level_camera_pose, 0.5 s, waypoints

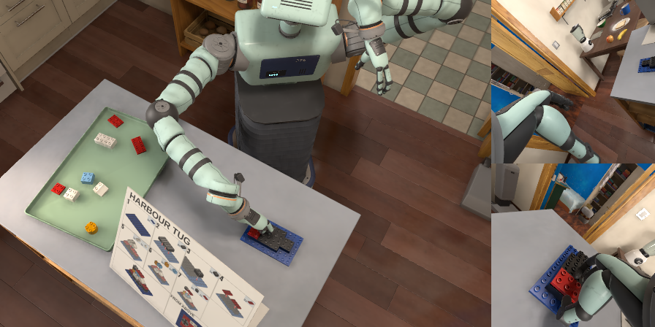R 40 1169 485, 3 99 10, 85 3 -52, 22, tips 13 15 91, 14 62 92, 5 38 53. L 331 866 780, 0 100 0, -52 0 86, 81, tips 13 10 103, 18 -89 104, 3 -90 105. Base. Camera 1199, 0 86 51, 100 0 0
R510792371503599510585503448022t500500500i500500500m500500500 L583716445500600500448500586081t500500500i500500500m500500500 B500500500

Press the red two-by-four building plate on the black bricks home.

R505788374491599507585512448026t499498500i499504500m500499509
